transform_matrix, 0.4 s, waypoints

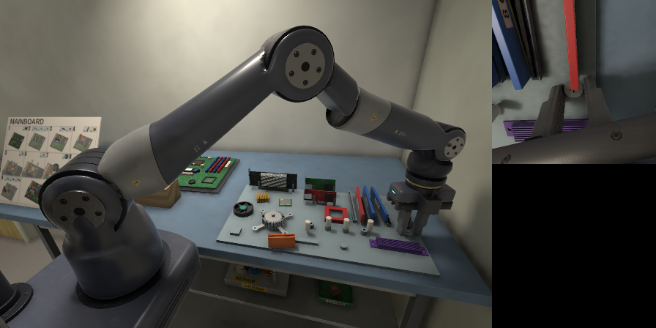R 337 -560 21, 0 1 -100, 22 -98 -1, 24. Base. Camera -183 -334 424, 86 28 -42, 27 -96 -7
matrix: 0.976 0.219 0.004 0.337 0.219 -0.976 0.011 -0.560 0.007 -0.010 -1.000 0.021; gripper: 0.024
base: 0.000 0.000 0.000

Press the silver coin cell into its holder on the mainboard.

matrix: 0.975 0.220 0.004 0.338 0.220 -0.975 0.011 -0.560 0.007 -0.010 -1.000 0.023; gripper: 0.000
